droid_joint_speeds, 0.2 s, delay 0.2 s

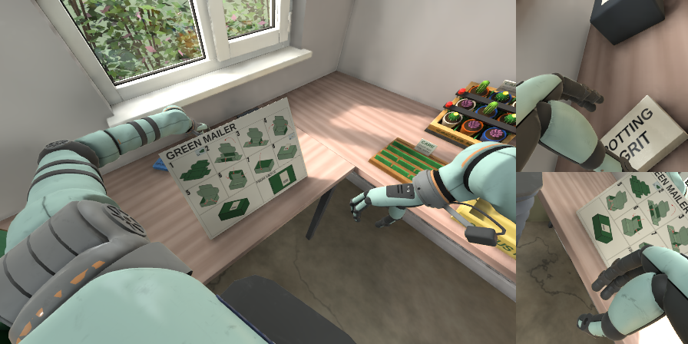R joints 63 45 -48 111 123 -89 2, 377 -39 1013, -11 -2 -99, -13 99 -1, 28, tips 12 19 104, 18 60 105, 3 60 105. L joints 14 78 -21 80 78 -48 37, 473 583 882, 0 0 -100, -95 -30 0, 81, tips 12 7 104, 18 -86 105, 3 -86 105. Torso joints 283. Base. Head 34 46. Camera 103 46 1406, 51 38 -77, 55 -83 -5

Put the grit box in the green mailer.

[0.00, 0.00, 0.00, 0.01, 0.00, 0.00, 0.00, 0.64, 0.000, 0.000, 0.000, 0.000, 0.000, 0.000, 0.000, 0.000, 0.000, 0.07, -0.23, -0.08, -0.23, -0.14, 0.12, -0.15, 0.01, 0.000, 0.000, 0.000, 0.000, 0.000, 0.000, 0.000, 0.000, 0.000, 0.000, 0.000, 0.000, 0.00, 0.00, 0.00]
